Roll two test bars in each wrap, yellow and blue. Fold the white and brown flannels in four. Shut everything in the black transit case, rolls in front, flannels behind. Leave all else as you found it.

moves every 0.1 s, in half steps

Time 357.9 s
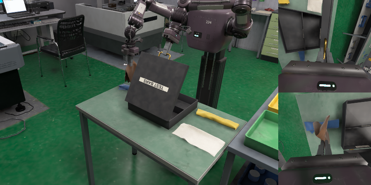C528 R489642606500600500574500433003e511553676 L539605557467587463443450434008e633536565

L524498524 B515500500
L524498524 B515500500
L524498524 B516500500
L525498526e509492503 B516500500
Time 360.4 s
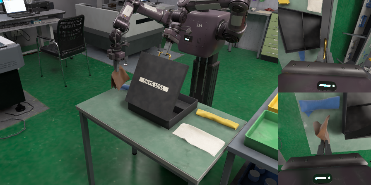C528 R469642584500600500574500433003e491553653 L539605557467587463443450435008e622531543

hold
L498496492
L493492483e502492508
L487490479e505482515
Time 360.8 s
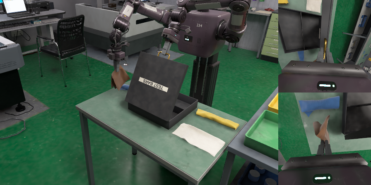C528 R469642584500600500574500433003e491553653 L537604555466587463443450435008e623530544

L486488475499498503500e504480520
L483488474497498503500e500482521
L480486471e494490514
L479486467e489498506
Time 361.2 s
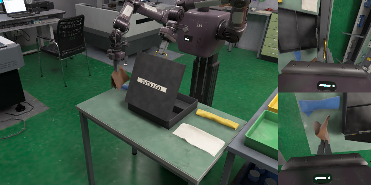C528 R469642584500600500574500433003e491553653 L532601549466586462444449435008e624527548

L476486466497498503500
L476488464
L476488464497498503500
L475490462497498503500
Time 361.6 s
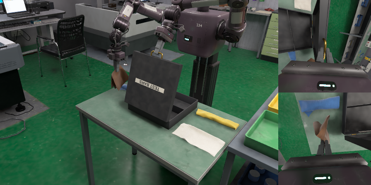C528 R469642584500600500574500433003e491553653 L526599542464585461444447436008e621527548

L473490462497498503500
L473492462
L473494462497498503500
L475494462e478506505
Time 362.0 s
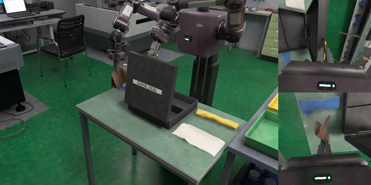C528 R469642584500600500574500433003e491553653 L519597534463584460445445437008e618529548

L476496464497496503500
L479496467
L479498469499498503500
L482498470497498503500
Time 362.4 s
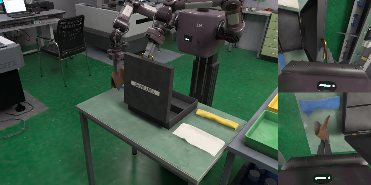C528 R469642584500600500574500433003e491553653 L513597527462583459445444438008e614530549

L486500475
L489500478
L492500482
L498498488499498503500
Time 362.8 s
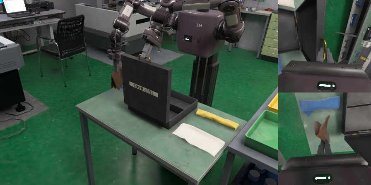C528 R469642584500600500574500433003e491553653 L509597523462582458445443438008e611532549

hold
hold
hold
L503498495
L499500490
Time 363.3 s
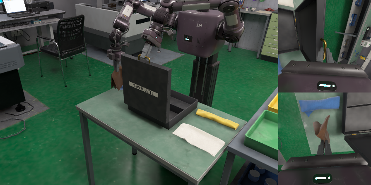C528 R469642584500600500574500433003e491553653 L509598522462582458446443439008e610532549

L495500485499496503500
L493500483
L492502482
L491502480499498503500
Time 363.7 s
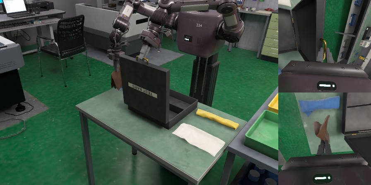C528 R469642584500600500574500433003e491553653 L506598519461582457446442439008e608534549

L492502482
L492502482499496503500
L495502485499496503500
L496502487
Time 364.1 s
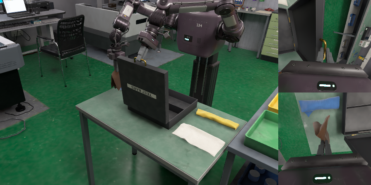C528 R469642584500600500574500433003e491553653 L504599516461581457447441439008e606535549

L496502489499498503500
hold
hold
hold
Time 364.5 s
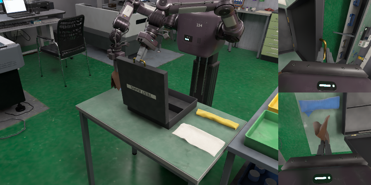C528 R469642584500600500574500433003e491553653 L503599515460581456447441439008e605536549

hold
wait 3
L501498496499498503505
L500498494499498503510
L498496492
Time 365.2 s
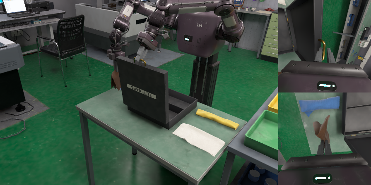C528 R469642584500600500574500433003e491553653 L503599515460581456447441439018e605536549

L498496494500500500507
hold
L499494496
hold
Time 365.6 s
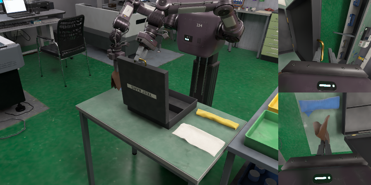C528 R469642584500600500574500433003e491553653 L503599514461581456447441439023e604536549

hold
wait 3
L502490499
L505486503
L509478508
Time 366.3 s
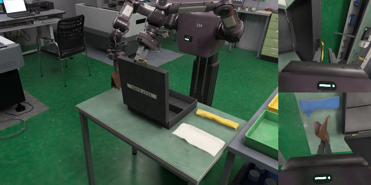C528 R469642584500600500574500433003e491553653 L503598515461581456447442439023e605536549

L512470511
L513466515
L516464516
L513470515
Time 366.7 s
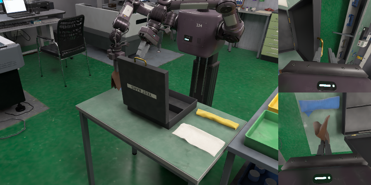C528 R469642584500600500574500433003e491553654 L505592517460580456447440439022e608533550

L510486511
hold
hold
hold
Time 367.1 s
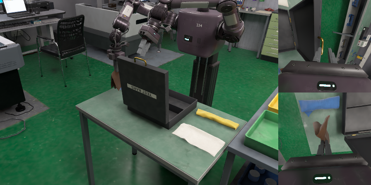C528 R469642584500600500574500433003e491553653 L506592518460581456447441439022e608532550

hold
hold
hold
hold
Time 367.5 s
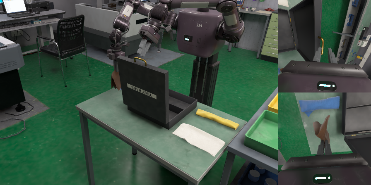C528 R469642584500600500574500433003e491553653 L506592518460580456447441439022e608532550

L517500507502498499500
L532500515504496501503
L543500518506494500500
L548502520508494499505
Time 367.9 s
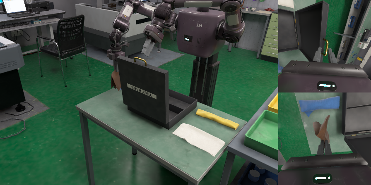C528 R469642584500600500574500433003e491553653 L512592521462582457449443435027e613531548

L553502521510492499500
L554502518510492499500
L554504516512490498500
L555506514512490498503e529496493
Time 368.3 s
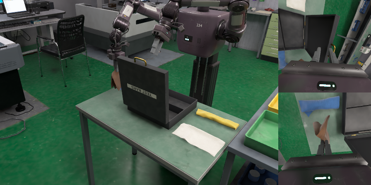C528 R469642584500600500574500433003e491553653 L523593525465586462454449428030e621531545

L552504511512488498500e530490501
L550504505512488498500e528488502
L548508499512488498500e525496494
L545512496512486498503
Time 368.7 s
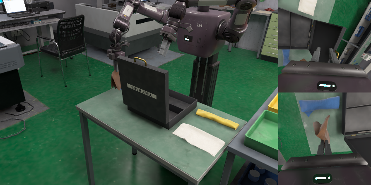C528 R469642584500600500574500433003e491553653 L534595526469589467460456419033e628528544

L548518491512482498500
L549522488513480500500
L551528488515480500500
L555532487515478500500e527518481
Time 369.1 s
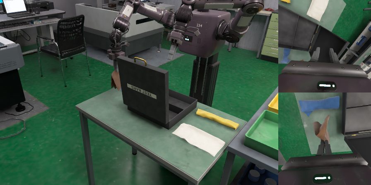C528 R469642584500600500574500433003e491553653 L544600523475592472473465410033e635532540

L554536485515476500500e529508491
R504500501 L553538483515476500503e529508491
R506504500 L553542481515476500500e527516485
R508508499 L550544480515474500504
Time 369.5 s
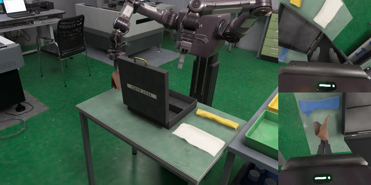C528 R470643584500600500574500433003e491553653 L555609519480595478491476403034e643534537

R508510499 L550546478514472498500
R508512499500498500500 L550548478512472498500
R511514501 L546548479512474498500
R513516500 L541546478512476498500
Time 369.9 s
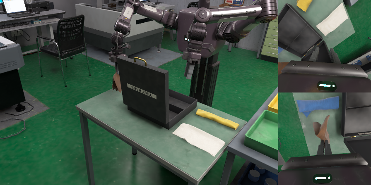C528 R472646583500600500575500434003e491554653 L565620513485598484510485402037e649541533

R515518500 L539544479510476497500
R515518500500498500500 L536544480510476497500
R515520500 L531544478508476498500e501518489
R514520498 L528544476508476498500
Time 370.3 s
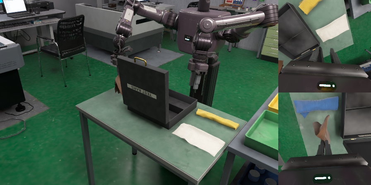C528 R474651582500600500575500434003e490556652 L572630508490599488528492404037e651546530

R514522498500498500500 L524546476508476498500
R516522499 L523552474510476497500
R516522499 L522554470510476497500
R516520497498498501500 L522554470507476496500
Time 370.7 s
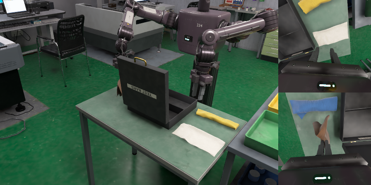C528 R477656582500600500576500435003e489559651 L577642502494600494545497411037e651552527

R516522497 L520554470505476496500
R515522500 L516554472505478496500e481538485
R515520500500498500500 L514552472505478496500
R515518500e496524489 L512550473505480496500
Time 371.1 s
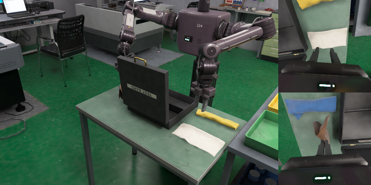C528 R481661581500600500577500436003e489561650 L580654495498600498560499420037e648559524

R512518498 L512546477503482497500
R511518501 L509542482503482497500e484534490
R511514501500498500500 L506534486502484499500e484538490
R511512501 L506530487500488500500e487528494
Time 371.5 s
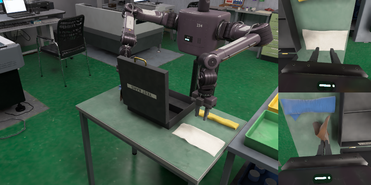C528 R483665580500600500578500437003e488565649 L582663490500600500570500428037e645566522

R508510499 L504524492500490500500
R506508500 L501520497500492500500
L502516499500492500500
R503502503 L502510499
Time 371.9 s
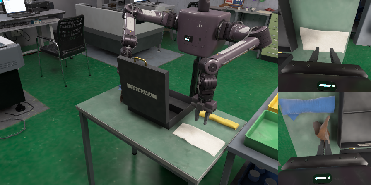C528 R484666580500600500578500437003e488566648 L582668489500600500574500433037e644569521

hold
L501500502
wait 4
R499500503
L499496504
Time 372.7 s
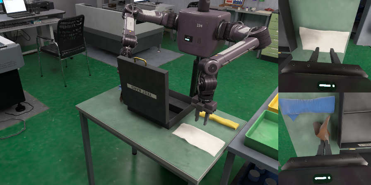C528 R484667580500600500578500437003e488566648 L582668489500600500574500433037e643569521

R499498504
hold
hold
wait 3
R507500496
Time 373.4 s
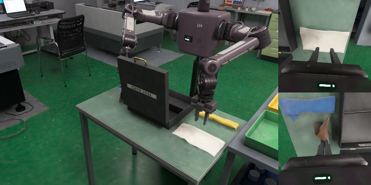C528 R484666580500600500578500437003e488566648 L582668489500600500574500433037e643569521

R515500489
R520500485501500502500
R522500484
R524502482503500501500
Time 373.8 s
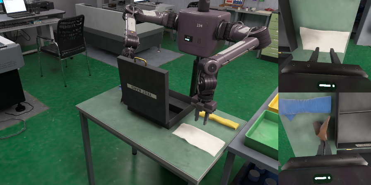C528 R487667577499600501578501437003e489566645 L582668489500600500574500433037e643569521

R524502482503500503500
R525502481
R527502481501498502500
R527502481503500503500 L501498502
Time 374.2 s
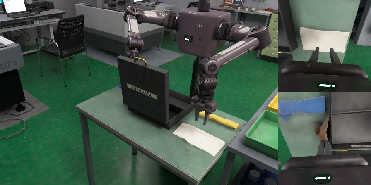C528 R493668572497600502578504437003e492567639 L582668489500600500574500433037e643569521

R525502479e521500460
R525502479501500504500
R524502482501500504500
R524504484503500503500
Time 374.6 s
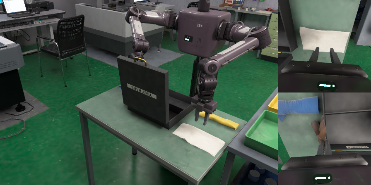C528 R498669567495600504577507437003e495567632 L582668489500600500574500433037e643569521

R524506484503500503500
R524508484504500505500
R525508481504500505500
R525508481504498505500
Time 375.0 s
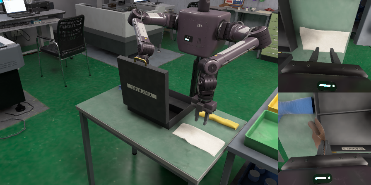C528 R504670563492599507577511437003e500569624 L582668489500600500574500433037e643569521

R525510481502498506500
R524510484502500508500
R521510487504500507500
R519508488504500505500
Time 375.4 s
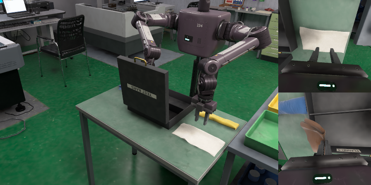C528 R509673558487599510577517438003e506571617 L582668489500600500574500433037e643569521

R516506491501500504500
R511504494
R506502498501500502500
hold
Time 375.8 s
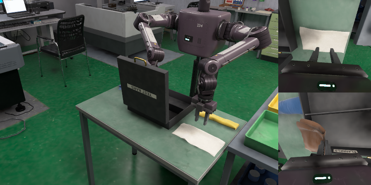C528 R511674556485598511576519438003e509573614 L582668489500600500574500433037e643569521

hold
hold
hold
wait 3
R506504500501500502500
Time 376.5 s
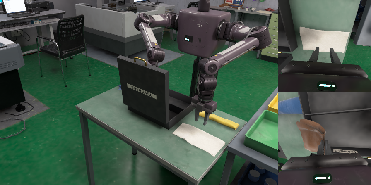C528 R512674556484598511576519438003e509573614 L582668489500600500574500433037e643569521

R511508496
R515510493501500504500
R515512493501500504500e530506476
R517514493501500504500e527510479
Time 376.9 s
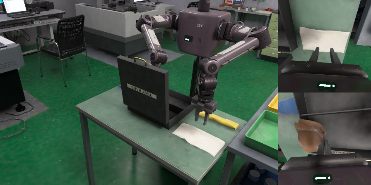C528 R514677554482598512576522439003e513574610 L582668489500600500574500433037e643569521

R517512493501500504500
R515514495501500504500
R513514496501498504500
R513514496
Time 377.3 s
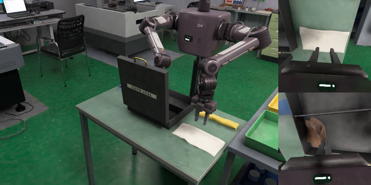C528 R518680552480597513576524439003e518577607 L582668489500600500574500433037e643569521

R513514496501500502500
R513516496
R513516496503500503500
R511518496
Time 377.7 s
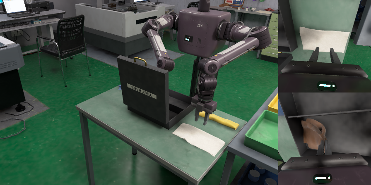C528 R520684550478596515575526440003e522581604 L582668489500600500574500433037e643569521

R511516496
R510514497501500502500
R508512498
R504508501
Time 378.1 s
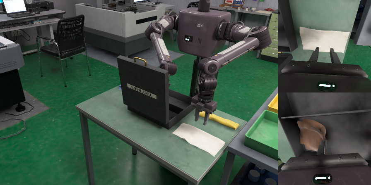C528 R523687549477596516575528440003e526584602 L582668489500600500574500433037e643569521

R503504501
R501502504
hold
hold
